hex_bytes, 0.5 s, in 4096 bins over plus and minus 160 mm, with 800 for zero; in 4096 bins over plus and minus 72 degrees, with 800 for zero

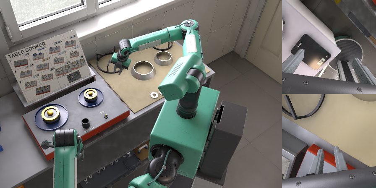R -104 1297 1326, -25 97 6, 93 25 -27, 23. L -233 1105 576, 0 100 0, 36 0 93, 110. Base. Camera 1428, 2 75 66, 100 -3 0

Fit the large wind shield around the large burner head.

D04A9C89E8D4805806C997FE8057FE800800800000800800800
